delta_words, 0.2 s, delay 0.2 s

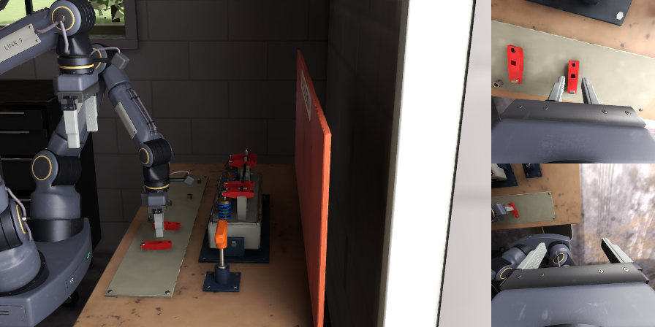R -322 301 1104, 0 100 0, -4 0 -100, 110. L -243 682 1473, 0 100 0, 8 0 -100, 33. Base. Camera 738, 0 32 95, 100 1 0

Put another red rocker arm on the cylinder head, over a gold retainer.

R right 0 tipaway 0 L left 1 down 4 ccw 1 B500500500
